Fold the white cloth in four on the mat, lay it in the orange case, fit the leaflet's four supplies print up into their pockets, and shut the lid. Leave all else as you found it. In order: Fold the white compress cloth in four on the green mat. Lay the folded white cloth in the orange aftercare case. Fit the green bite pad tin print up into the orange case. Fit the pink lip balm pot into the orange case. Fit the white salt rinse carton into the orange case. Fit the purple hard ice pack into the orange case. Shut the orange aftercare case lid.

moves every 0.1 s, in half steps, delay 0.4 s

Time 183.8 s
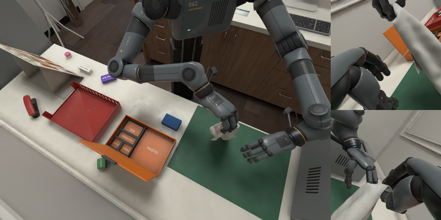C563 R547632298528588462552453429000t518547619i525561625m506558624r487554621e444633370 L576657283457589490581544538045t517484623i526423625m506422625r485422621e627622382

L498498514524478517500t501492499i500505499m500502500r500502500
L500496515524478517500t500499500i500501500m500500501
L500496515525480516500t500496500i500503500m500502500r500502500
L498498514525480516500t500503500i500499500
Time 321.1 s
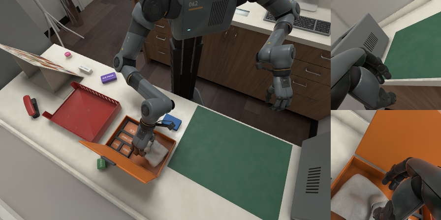C563 R470677290502600502436503423050t517514624i527580624m506580625r484580621e444646388 L617667338502598482488518598027t517475623i525432624m506431625r485431621e652632451

R499532498
R500526500
R502522501
R499518502
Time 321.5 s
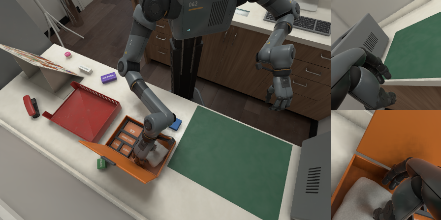C563 R469690284503600503429505429051t517513624i527580624m506581625r484581621e449647384 L617667338502598482488518598027t517475623i525432624m506431625r485431621e652632451

Rt501500500
hold
hold
R501512502t501503500i500497500m500498500r500497500
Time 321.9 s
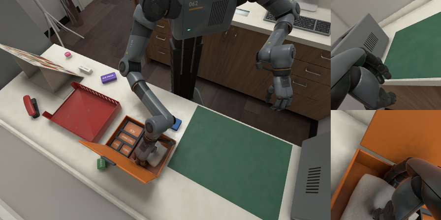C563 R469693284503600502429504429051t516513623i527580624m506580625r484581621e449648384 L617667338502598482488518598027t517475623i525432624m506431625r485431621e652632451

R503508505t501506500m500499500r501494500
R503508505t501518498i499491499m500495499
R505508506t502522497i499489499m500493499
R505506506t503531492i499485497m500489498r500497500
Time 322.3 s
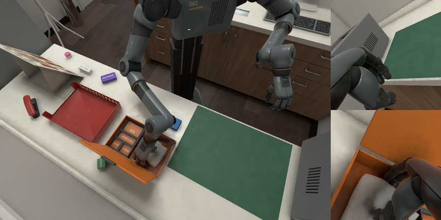C563 R469693284503600502429504429051t516513623i527580624m506580624r484581621e449648384 L617667338502598482488518598027t517475623i525432624m506431625r485431621e652632451

R501506504t504534489i499482496m500488498r500495500
R501506502i499485496m500488498r501493500
R503502503t501510497i499491498m500491499r501492500
R505500506t501505499i499492499r501493500
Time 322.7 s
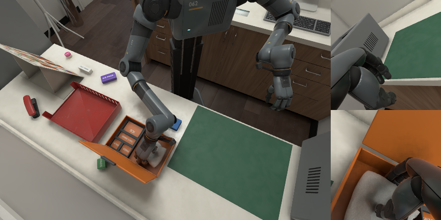C563 R470693285503600503430505429022t518532621i525568623m506574623r485575621e450648385 L617667338502598482488518598027t517475623i525432624m506431625r485431621e652632451

R507500506t500503500i499493499m500494500r501494500
R507502506t500502500r500495500
R505502506t500504499i499492498m500494499r500495500
R503502505t500504499
